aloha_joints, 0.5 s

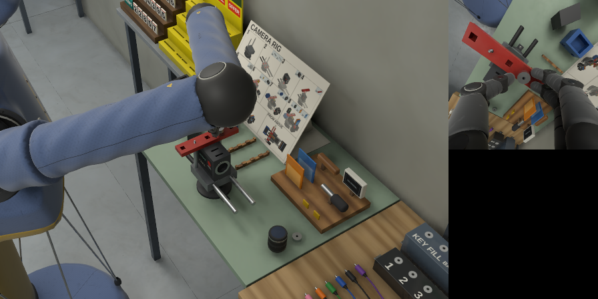R joints 116 19 -105 115 -74 19 130, 632 33 211, 1 0 -100, 57 82 0, 31, tips 0 -28 177, 15 24 178, -15 26 178. Torso joints 628. Base. Camera 406 -1204 1342, 14 70 -70, 98 -20 -1
[2.033, 0.327, -1.834, 2.013, -1.290, 0.338, 2.278, 0.20, 0.000, -0.028, 0.177, 0.015, 0.024, 0.178, -0.015, 0.026, 0.178, 0.628, 0.000, 0.000, 0.000]

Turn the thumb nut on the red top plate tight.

[2.082, 0.314, -1.899, 2.011, -1.223, 0.360, 1.300, 0.21, 0.000, -0.029, 0.177, 0.015, 0.026, 0.178, -0.015, 0.026, 0.178, 0.628, 0.000, 0.000, 0.000]
